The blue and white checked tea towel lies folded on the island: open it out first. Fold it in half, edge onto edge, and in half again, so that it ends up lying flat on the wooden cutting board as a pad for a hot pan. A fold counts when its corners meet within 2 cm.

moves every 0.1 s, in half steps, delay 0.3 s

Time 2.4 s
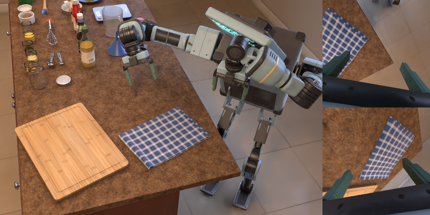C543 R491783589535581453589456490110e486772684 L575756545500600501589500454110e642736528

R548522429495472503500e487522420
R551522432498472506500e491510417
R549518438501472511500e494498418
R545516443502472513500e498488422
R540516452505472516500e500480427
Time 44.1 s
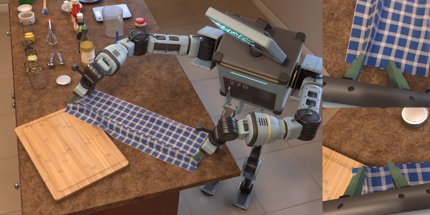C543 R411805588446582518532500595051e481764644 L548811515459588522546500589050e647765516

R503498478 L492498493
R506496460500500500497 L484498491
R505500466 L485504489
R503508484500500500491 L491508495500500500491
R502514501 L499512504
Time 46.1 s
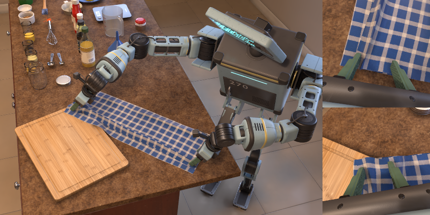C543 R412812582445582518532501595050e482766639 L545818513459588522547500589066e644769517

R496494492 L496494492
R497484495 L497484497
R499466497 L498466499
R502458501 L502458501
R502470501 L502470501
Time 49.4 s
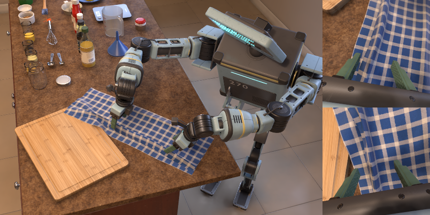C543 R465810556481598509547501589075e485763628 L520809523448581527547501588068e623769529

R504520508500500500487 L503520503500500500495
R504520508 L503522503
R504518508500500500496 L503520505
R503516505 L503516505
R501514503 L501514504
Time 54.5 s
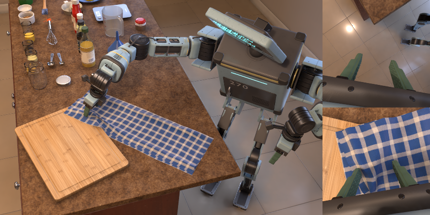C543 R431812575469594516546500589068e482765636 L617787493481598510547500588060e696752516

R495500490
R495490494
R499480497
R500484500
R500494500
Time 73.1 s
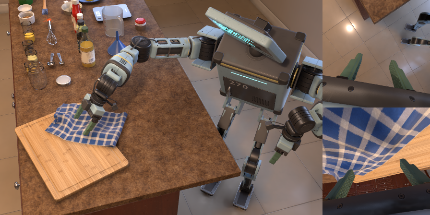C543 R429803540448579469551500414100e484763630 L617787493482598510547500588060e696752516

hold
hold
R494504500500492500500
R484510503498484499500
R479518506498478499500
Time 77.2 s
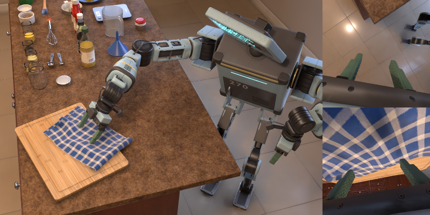C543 R434805532449579465558501418100e485764626 L617787493482598510547500588060e696752516

R499518502
R498504499
R492504493502506501500
R484504484500510500500
R478504476499516502500
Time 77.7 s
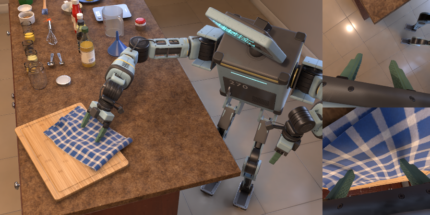C543 R436812538455579459566500425099e482767635 L617787493482598510547500588060e696752516

R473504473499520502500e517492447
R469504471499522502500e521498440
R467504471499524504500e525504434
R469502471499524504500
R469502471499522504500
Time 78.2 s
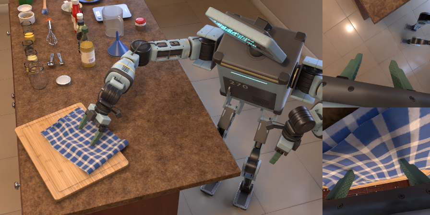C543 R431812533450579464558500418100e485767626 L617787493482598510547500588060e696752516

R472502474499520504500
R481498481499514502500
R494480492499506502500
R507458504500500500500
R520444529502494494500
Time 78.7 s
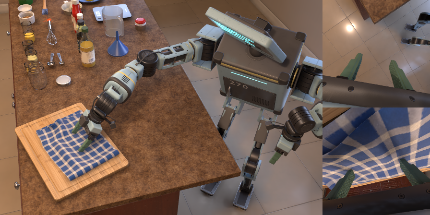C543 R423812526441577475540500408100e493768607 L617787493482598510547500588060e696752516

R528442551506490487500
R533452569507490483500e463466585
R537462575507490483500e467472592
R536466579507490483500e473478586
R533466580507490483500e480484582
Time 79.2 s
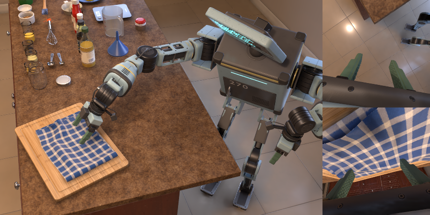C543 R426801530445580476541501409100e491763613 L617787493482598510547500588060e696752516

R528466582508490482500e485486573
R522468583510490482500
R515474572509492484500
R510480556506494487500
R505490531504496493500
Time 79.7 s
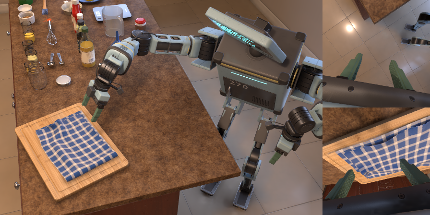C543 R435791552459588477549500413100e484757636 L617787493482598510547500588060e696752516

hold
R500500500
hold
R500500500502496501493
R495504503508478502500
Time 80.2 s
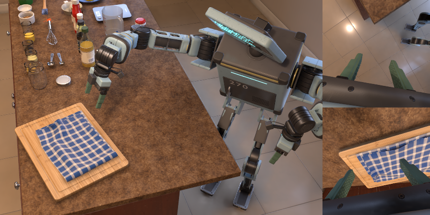C543 R437786564468593480554500416100e482757645 L617787493482598510547500588060e696752516

R487510507517458505485
R480516510527438507500
R478518510533424508489
R476520509535418509500e505496483
R475522511534418511488e502494480
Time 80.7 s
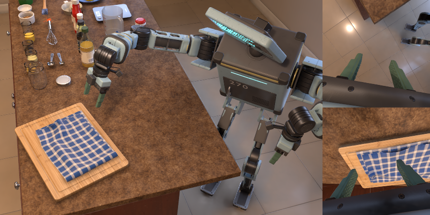C543 R436787565469593481567507426081e482757644 L617787493482598510547500588060e696752516

R475524511534416511500e502502482
R476526509535416509490e503504478
R474526509535418509500
R475526507534418511492
R473530506534416511500
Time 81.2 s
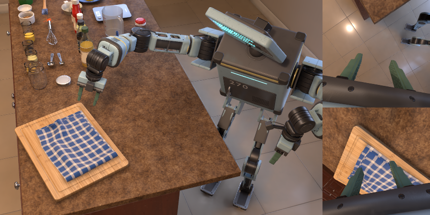C543 R429793567472595489596528497058e483757638 L617787493482598510547500588060e696752516

R472534504535416509491
R471536499535416509500
R471536499534418511495e501508484
R475530498529430509500
R480522498521448507500
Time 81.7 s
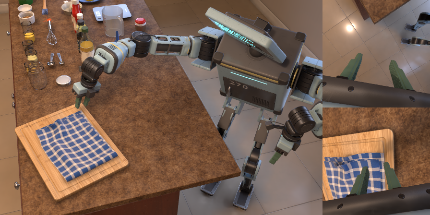C543 R422801569469595498564523573030e484760633 L617787493482598510547500588060e696752516

R488514498513470504500
hold
hold
hold
R497508501500502500503
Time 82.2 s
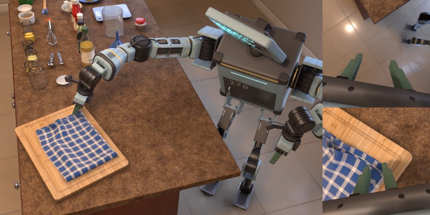C543 R416809569462593501513505599025e484762629 L617787493482598510547500588060e696752516

R497518503
R497520501500500500500
R499516502
R500510500
R500506500500500500495
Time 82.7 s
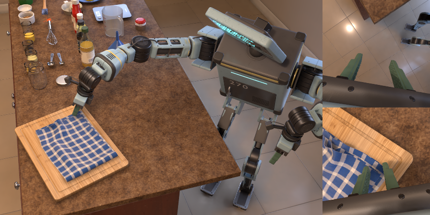C543 R415810569462592501514504599028e484763629 L617787493482598510547500588060e696752516

R499506502
R501506504498500499493
R499506508
R499506508498500499495
R499506508
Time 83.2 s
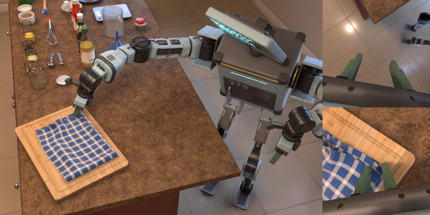C543 R415812569462592501513505599024e484764630 L617787493482598510547500588060e696752516

R499506508498500499500
hold
hold
R499506504
hold
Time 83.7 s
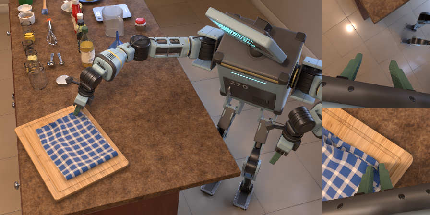C543 R416812570462592498513508599014e483764634 L617787493482598510547500588060e696752516

R499504504503500499503
R499496504
R499488502502498501510
R495482494502486501500
R492480487503470499511
R488486477504456499500
R486494470504448499506
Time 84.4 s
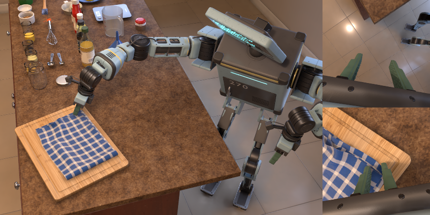C543 R416811571462592498512507599025e483764634 L617787493482598510547500588060e696752516

R489500469504452499500
R494502473504462499500
R499502485503480499500
R500500494500494500500
hold
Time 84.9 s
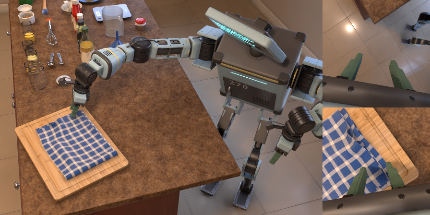C543 R413808564466593487474504596042e484764628 L617787493482598510547500588060e696752516

R499500502
hold
R497506501496500499500
R495514503492500498500
R497518503
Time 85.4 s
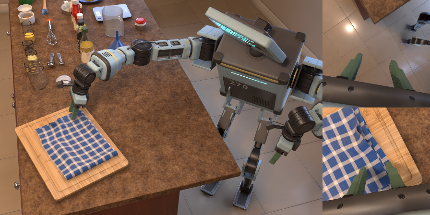C543 R413808562467593485465503594042e485764625 L617787493482598510547500588060e696752516

R499516502
R501512498498500499500
R501508498
R500506500
hold
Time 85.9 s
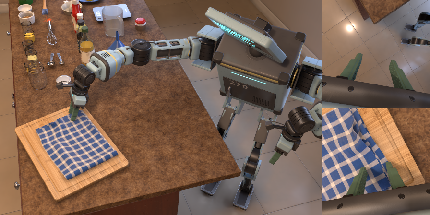C543 R412812563468593482465506594042e484766627 L617787493482598510547500588060e696752516

hold
R500502500510500503497
R501500498515500505500
R502500494511500504494
R502498492504500501490
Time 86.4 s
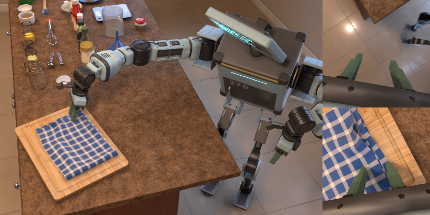C543 R412812563468593482465506594042e484767628 L617787493482598510547500588060e696752516

R502500492500500500490
R503500490500500500490
R504500489500500500492
R504500489500500500490
R503500490
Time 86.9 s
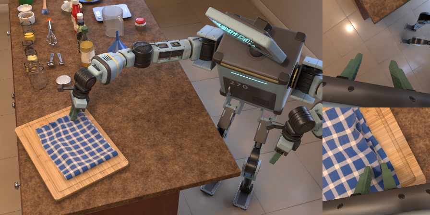C543 R413812561466593488465499594019e486766623 L617787493482598510547500588060e696752516

R502500492500500500497
R502500494
R501500496498500499504
hold
R500498500500500500497
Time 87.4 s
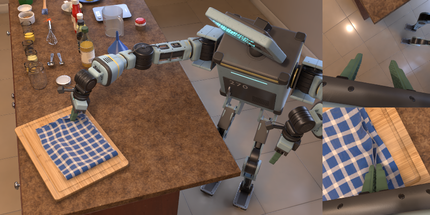C543 R413812559466593488465499594003e487766620 L617787493482598510547500588060e696752516

R500488500
R500480500500500500504
R500484500
hold
hold
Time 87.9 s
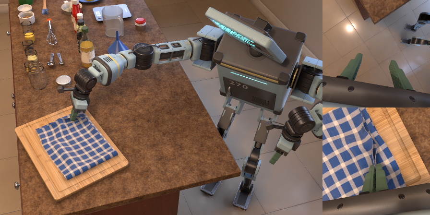C543 R413810558466593488465500594003e487766619 L617787493482598510547500588060e696752516

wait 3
R499498504500500500495
R498496508
R497494516e493488521 Le502500501
R497494524
R495498530
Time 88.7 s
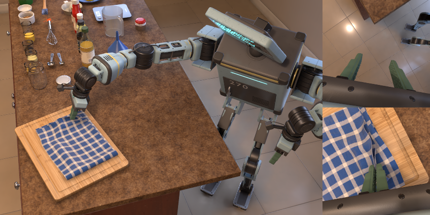C543 R413809559466593488465500594003e488765619 L617787493482598510547500588060e696752516

R494502532
R495506530
R495508528
R498508520
R498508514
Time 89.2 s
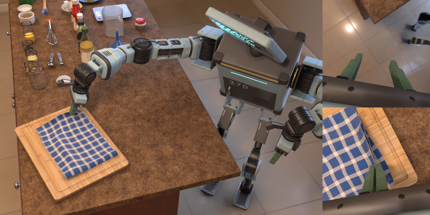C543 R412808565466593488465500594002e485763627 L617787493482598510547500588060e696752516

hold
hold
R500500500
hold
hold
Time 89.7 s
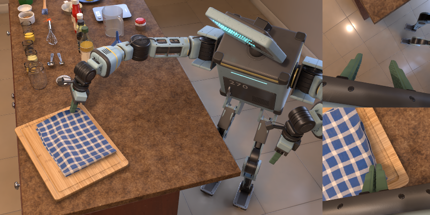C543 R411810570466593487465500594002e483764633 L617787493482598510547500588060e696752516

R501504498
R501506496500500500510
R500504500
R498500508500500500519
R496494513
R496490513500500500510
R498478508
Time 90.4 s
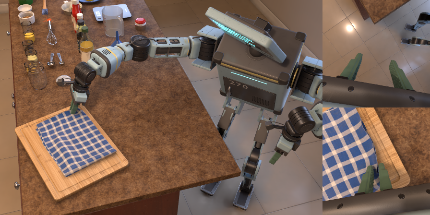C543 R411810570466593488465500594012e483764633 L617787493482598510547500588060e696752516

R500464494499500502500
R512456449495496515500
R522460412490494524500
R517474432492494518500
R506492475498498508500
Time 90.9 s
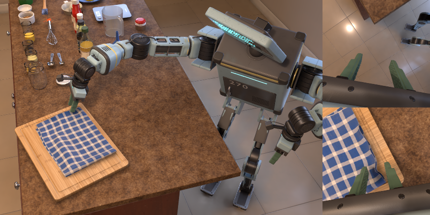C543 R411805571466593487465500594036e483762634 L617787493482598510547500588060e696752516

hold
hold
R508498475496496505500
R516494449493490510500e504492489
R522494425491486516500
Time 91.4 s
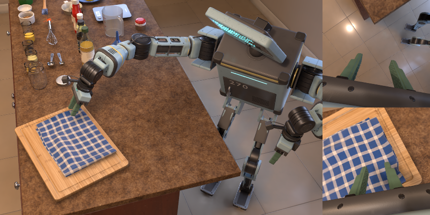C543 R414800559455587482462500592036e484761631 L617787493482598510547500588060e696752516

R525494414490486520500
R530496405487484521500
R530498405487482521500
R530500405488484519500
R530502407488486517500
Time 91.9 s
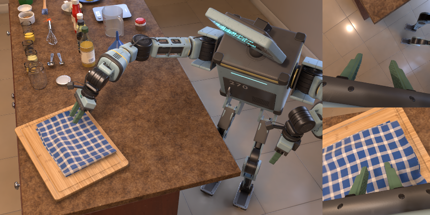C543 R419799544448580472454501589036e485760627 L617787493482598510547500588060e696752516

R532506407489486515500
R532510407491488516500
R531514409491488516500
R532518412491488516500e537518436
R527516427492490512500
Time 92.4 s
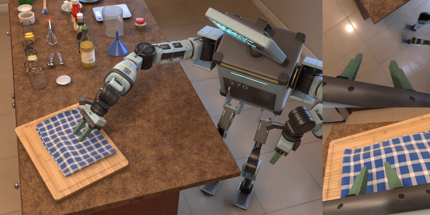C543 R428799518441567455441502581036e490764615 L617787493482598510547500588060e696752516

R520512443493492510500
R509510471
R503502490
hold
hold
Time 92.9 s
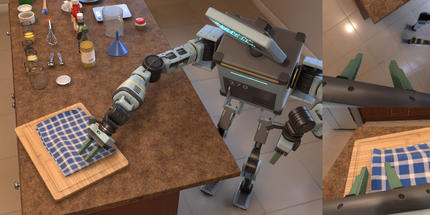C543 R436804497438555444433500574036e499769599 L617787493482598510547500588060e696752516

R506508495
R511514493
R511518491
R508520494
R506520495
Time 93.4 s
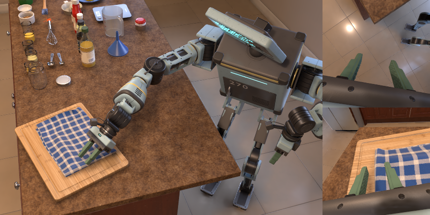C543 R436804495438554443433500574036e500770598 L617787493482598510547500588060e696752516

R501516496
R501510496
R504504495
R507500492
R507500492
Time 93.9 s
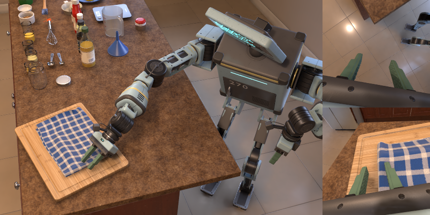C543 R438809494438554443433500574036e502772596 L617787493482598510547500588060e696752516

R505502491
R504500493
R504500495
hold
hold
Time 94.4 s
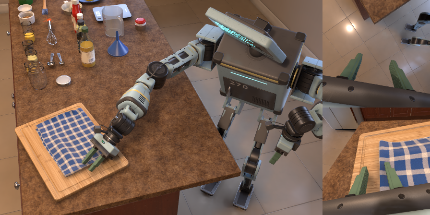C543 R440810492438554444433500574036e504773594 L617787493482598510547500588060e696752516

hold
R503500497
R504500493
R505502491
R504502493
hold
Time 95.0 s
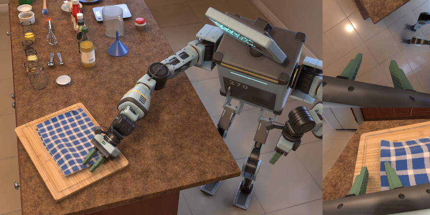C543 R440810491438554444433500574036e505773593 L617787493482598510547500588060e696752516

hold
R500500500
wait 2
R500492500
R501484498
R499478502
R496476505
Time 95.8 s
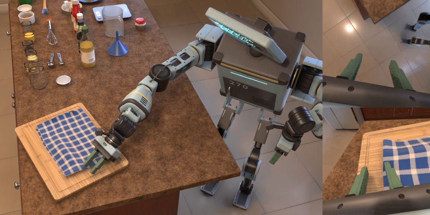C543 R441810489438554444433500574036e506774591 L617787493482598510547500588060e696752516

R493478508
R496486507
R496494505
hold
hold
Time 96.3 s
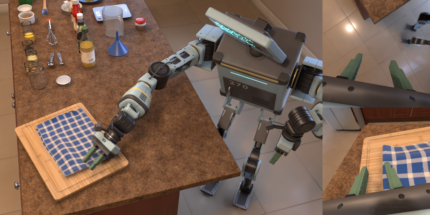C543 R441805490438554444433500574036e505771592 L617787493482598510547500588060e696752516

hold
R483494522500502500500
R465488545503504499500
R445484567503508497500
R440486577504510495500e461480551
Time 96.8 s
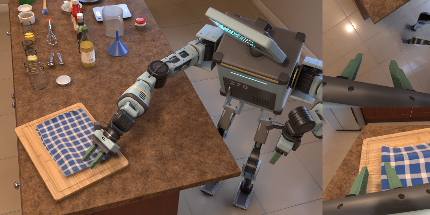C543 R440804491438554444433500574036e504771593 L617787493482598510547500588060e696752516

R435488584504510495500e462478559
R435490586502510494500
R434494588502510494500
R434498588504510495500
R437500587504510495500
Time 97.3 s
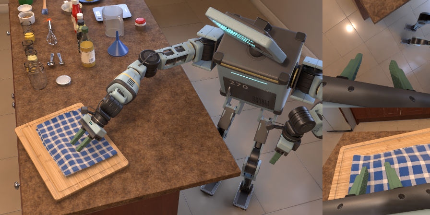C543 R424800511435558450439500579036e494766606 L617787493482598510547500588060e696752516

R439502588504510495500
R438506589504510495500
R437510591504510495500
R442512591504510495500
R445514587504510495500e490504530
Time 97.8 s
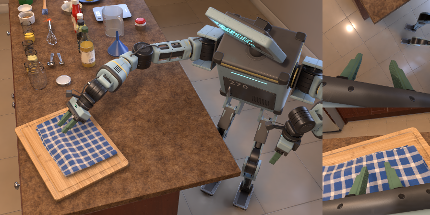C543 R406800535434563458447500585036e487766621 L617787493482598510547500588060e696752516

R453514575503510497500e495500523
R465510558501506498500
R480504531501504498500
R493504510
hold
